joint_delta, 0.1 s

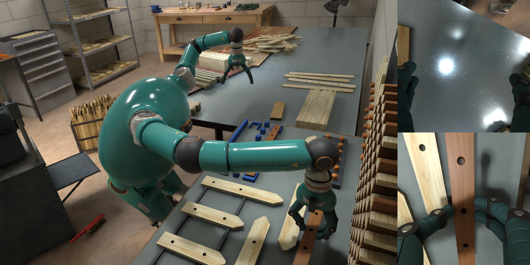R joints 119 77 -83 52 101 -95 20, 617 -480 76, 1 0 -100, 95 -31 1, 24, tips 0 -21 144, 12 20 146, -12 20 146. L joints 133 122 -79 125 -65 104 -141, 337 406 145, 0 0 -100, -100 -8 0, 126, tips 0 75 145, 12 -74 147, -12 -74 147. Torso joints 351. Base. Camera 498 -1038 691, -23 83 -50, 97 21 -9

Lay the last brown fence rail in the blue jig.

R534546483648521500606485t500521491i500483493m500484494
